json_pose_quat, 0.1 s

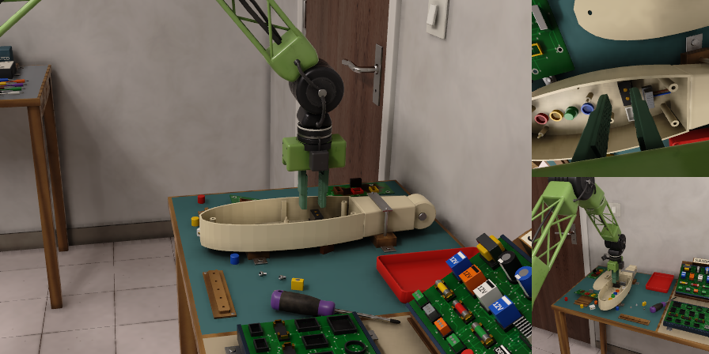R 915 -10 860, 1 2 -100, 100 2 1, 27. Base. Camera 583 -1248 1414, 18 92 -36, 98 -19 0
{"arm": {"position": [0.915, -0.010, 0.860], "rotation": [0.005, -0.699, -0.715, -0.009], "gripper": 0.027}, "base": [0.000, 0.000, 0.000]}

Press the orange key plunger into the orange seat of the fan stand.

{"arm": {"position": [0.879, -0.001, 0.875], "rotation": [0.005, -0.687, -0.727, -0.009], "gripper": 0.023}}
